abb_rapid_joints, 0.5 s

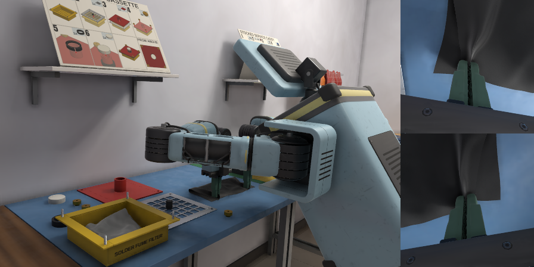R joints 126 29 -95 120 -90 86 -84, 414 -84 17, 0 -1 -100, -9 -100 1, 2. L joints 125 31 -93 118 90 -87 82, 429 95 18, 0 0 -100, -8 -100 0, 2. Torso joints 304. Base. Camera -293 997 410, 66 -74 -15, -74 -67 4
T_ROB_R: MoveAbsJ [126.2,29.3,-95.0,119.8,-90.1,86.2,-84.5], vmax, fine, tool0;
T_ROB_R: g_MoveTo 2.3;
T_ROB_L: MoveAbsJ [124.7,31.3,-93.2,117.8,89.7,-87.2,82.1], vmax, fine, tool0;
T_ROB_L: g_MoveTo 2.3;
Set_torso [303.7];
Set_base [0.0,0.0,0.0];

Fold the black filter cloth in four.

T_ROB_R: MoveAbsJ [126.0,28.9,-95.1,119.3,-90.4,86.0,-84.6], vmax, fine, tool0;
T_ROB_R: g_MoveTo 0.0;
T_ROB_L: MoveAbsJ [124.6,31.3,-93.3,117.5,89.6,-87.1,81.7], vmax, fine, tool0;
T_ROB_L: g_MoveTo 0.0;
Set_base [-0.1,0.0,0.0];
